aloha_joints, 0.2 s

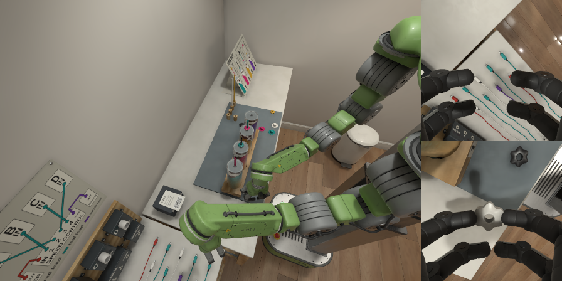R joints -49 -6 54 49 139 120 -21, 373 137 109, 1 1 -100, -87 -49 -1, 22, tips 19 -21 131, 18 17 131, -18 10 128, -18 -9 128. L joints 27 -3 89 29 64 -152 -8, 485 407 305, 0 0 -100, -71 71 0, 35, tips 18 25 130, 18 -25 130, -18 -25 130, -18 25 130. Torso joints 822. Base. Camera 388 485 1022, 27 -53 -81, -93 -34 -8
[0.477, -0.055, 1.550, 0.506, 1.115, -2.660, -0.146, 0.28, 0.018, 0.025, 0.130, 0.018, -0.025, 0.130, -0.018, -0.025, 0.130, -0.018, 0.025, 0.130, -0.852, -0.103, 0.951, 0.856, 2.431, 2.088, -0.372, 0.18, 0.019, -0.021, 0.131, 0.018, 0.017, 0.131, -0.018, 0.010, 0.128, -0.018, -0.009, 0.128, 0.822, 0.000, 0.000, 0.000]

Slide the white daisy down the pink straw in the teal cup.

[0.476, -0.054, 1.547, 0.507, 1.114, -2.658, -0.147, 0.28, 0.018, 0.025, 0.130, 0.018, -0.026, 0.130, -0.018, -0.025, 0.130, -0.018, 0.025, 0.130, -0.830, -0.095, 1.079, 0.818, 2.326, 2.261, -0.499, 0.06, 0.018, -0.018, 0.129, 0.018, 0.011, 0.129, -0.018, 0.010, 0.128, -0.018, -0.009, 0.128, 0.822, 0.000, 0.000, 0.000]
